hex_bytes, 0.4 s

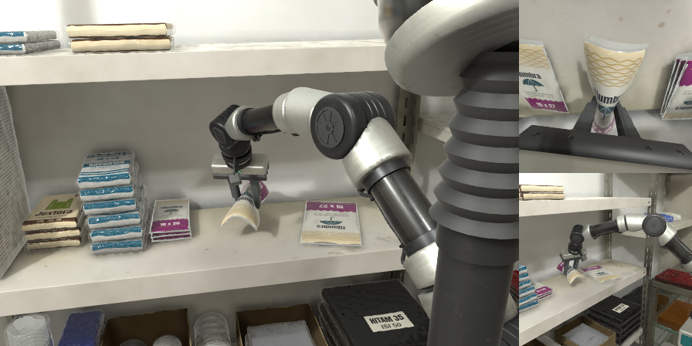R -37 437 1077, 10 86 51, -98 0 19, 37. Camera 1602, -1 31 95, 100 2 0

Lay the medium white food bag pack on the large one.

7B769C826800800800B6D
